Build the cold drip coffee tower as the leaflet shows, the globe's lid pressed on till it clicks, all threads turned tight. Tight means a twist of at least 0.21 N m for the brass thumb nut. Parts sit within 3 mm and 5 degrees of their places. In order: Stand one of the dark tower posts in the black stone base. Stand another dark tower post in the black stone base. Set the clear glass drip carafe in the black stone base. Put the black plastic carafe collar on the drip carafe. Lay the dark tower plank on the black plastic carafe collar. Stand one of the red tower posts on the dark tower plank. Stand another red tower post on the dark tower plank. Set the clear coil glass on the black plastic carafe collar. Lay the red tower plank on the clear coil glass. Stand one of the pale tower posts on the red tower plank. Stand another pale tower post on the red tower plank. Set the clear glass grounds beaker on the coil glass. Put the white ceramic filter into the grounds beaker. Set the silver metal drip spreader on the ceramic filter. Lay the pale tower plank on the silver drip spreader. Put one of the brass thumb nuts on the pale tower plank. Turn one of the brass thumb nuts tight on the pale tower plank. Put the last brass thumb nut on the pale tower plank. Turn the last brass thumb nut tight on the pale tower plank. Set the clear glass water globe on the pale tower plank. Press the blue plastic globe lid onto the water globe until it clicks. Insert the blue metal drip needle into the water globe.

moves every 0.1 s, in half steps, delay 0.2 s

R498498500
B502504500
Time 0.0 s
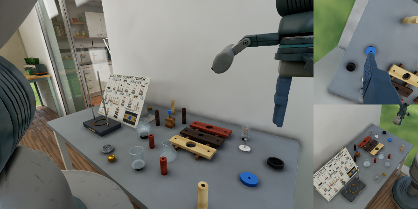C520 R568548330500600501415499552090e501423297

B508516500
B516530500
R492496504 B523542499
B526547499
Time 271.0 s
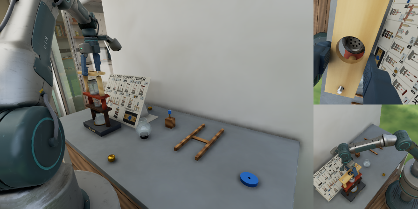C520 R418530461501600496567503574057e430459369

R500502498
R500496498
hold
hold
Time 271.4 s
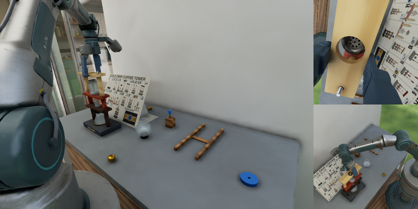C520 R419532461501600496567503574057e430459369

hold
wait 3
R502498498500500500512
hold
hold
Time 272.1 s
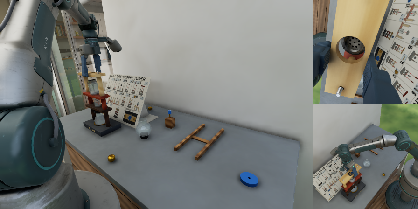C520 R419532461501600496567503574057e430459369

hold
hold
hold
R502478500
R504454500
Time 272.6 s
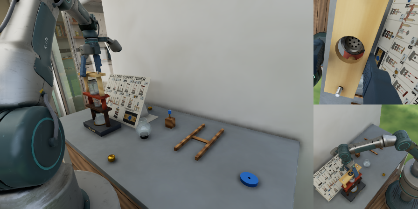C520 R419532461501600496567503574069e430459369

R504426500
R502412498
R504416492500496500500
R507434482500490500497
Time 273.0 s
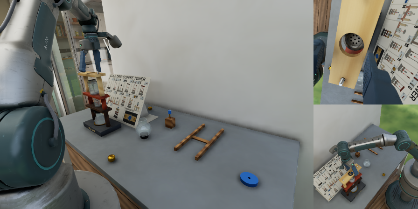C520 R419524462501600496567503574069e430459369

R514458457500480500500
R521480435500468502494
R526498417500460502500
R527510410502456502497
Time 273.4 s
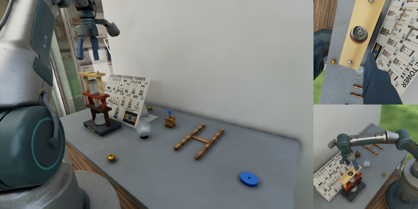C520 R420511458501600496561503579069e431457366

R529520406502452502500
R531526400500448502497
R533530396500446502500
R533530394500446502496
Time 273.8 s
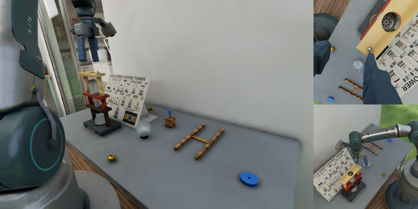C520 R426513441500600498534502594060e434444347

R534530392500444500500
R534532392498444500496
R534534392498446500500
R533540396500448502500
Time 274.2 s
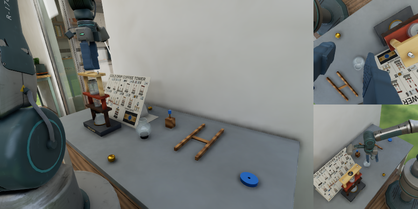C520 R433519420500600499495501600053e437436327

R531552404500450502500
R526566415500454500496
R520582429498464500500
R517594443498472500500
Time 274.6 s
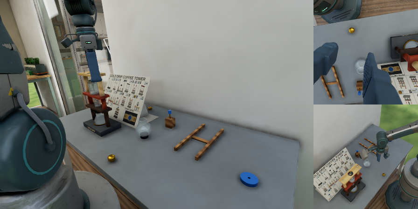C520 R439529399500600500458500591049e438433309

R512604461500480500500
R507608474500488500500
R501608484500494500500
R500608492
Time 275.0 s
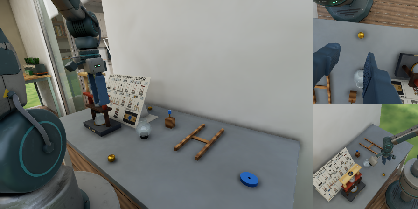C520 R443548388499600500439500579045e439433307

R498610498
R500610498
R500606498
R500598496
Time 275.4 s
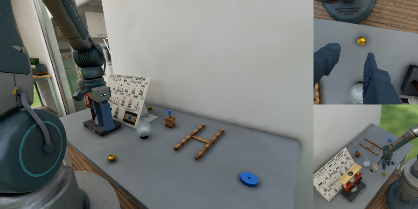C520 R444572386500600500437500578045e440435324

R498576498
R500550498
R500522498
hold
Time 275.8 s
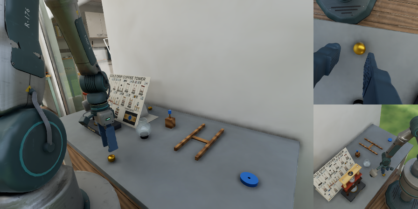C520 R444592386500600499437500578045e441442344

hold
hold
R500498498
hold
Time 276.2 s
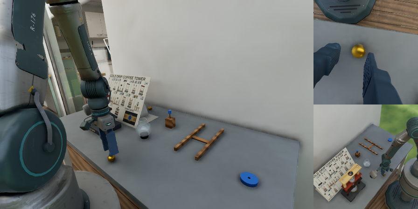C520 R443596386500600500437500578045e441444348

hold
R500498500
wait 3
R498514496
R498530496
R500540496
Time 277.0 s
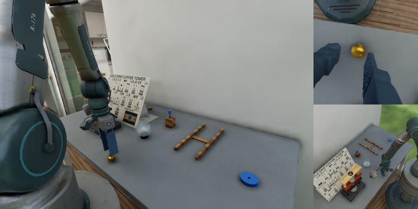C520 R443596386500600500437500578045e441444348

R500538498
R502532496
R502522494
R502510496
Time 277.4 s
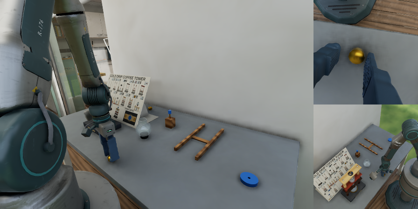C520 R443603386500600500437500578045e441448356

hold
hold
R500498498500500500474
hold
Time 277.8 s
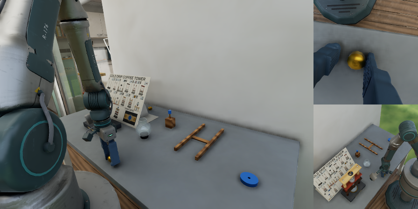C520 R443607386500600500437500578045e442451359

hold
hold
hold
hold
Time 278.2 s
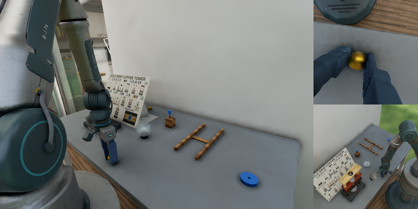C520 R443607386500600500437500578028e442451359

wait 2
R502494498
R502484498
R500472498
R500460498
R500452496
